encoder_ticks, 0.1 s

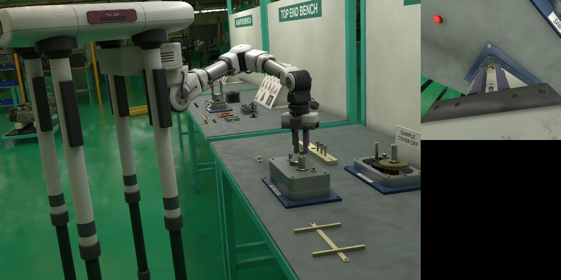R joints -13 105 95 120 79 78 -128, 529 -307 919, 0 0 -100, 40 -92 0, 21. Torso joints 637. Base. Camera -461 -1304 1309, 53 82 -23, 83 -56 -9
1900,3246,3130,3411,2947,2934,588,21,637,0,0,2048

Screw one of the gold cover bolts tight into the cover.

1904,3270,3144,3409,2930,2914,273,21,637,0,0,2048
